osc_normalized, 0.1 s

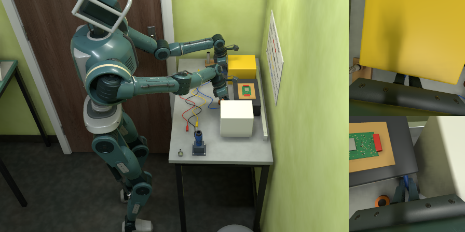R 586 -6 48, 34 -32 -88, -20 -94 27, 11. L 630 281 44, 21 0 -98, -21 -98 -5, 11. Base. Camera 204 -1385 1376, 5 72 -70, 99 -13 -6

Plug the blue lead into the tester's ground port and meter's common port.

[0.000, 0.000, 0.000, 0.000, 0.000, 0.000, 1.00, 0.004, 0.000, -0.001, 0.000, 0.000, 0.000, 0.99, 0.000, 0.000, 0.000]
